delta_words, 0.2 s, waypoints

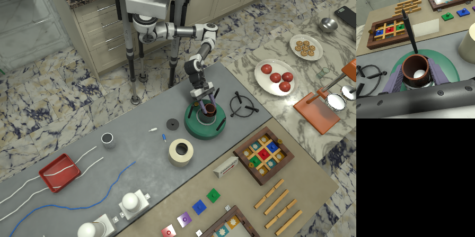R 254 944 516, 47 61 -64, -81 0 -59, 53. Base. Camera 1104, 9 90 43, 100 -10 0

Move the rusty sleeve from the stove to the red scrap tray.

R up 18 close 10 B500500500
